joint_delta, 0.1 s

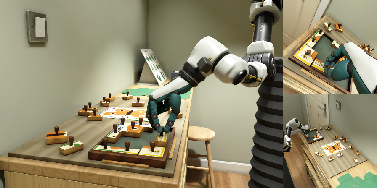R joints 34 -11 65 -42 -77 63, 603 -221 73, 7 0 -100, 56 -83 3, 3, tips 14 37 124, 24 53 125, 6 56 125, -10 43 56, -22 42 51. Torso joints 436. Base. Camera 1085 153 277, -72 -67 -19, -68 73 1

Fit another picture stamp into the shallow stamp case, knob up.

R498500491498508507497t500507498i499497499m500496498r500499501l500500500 B500500500
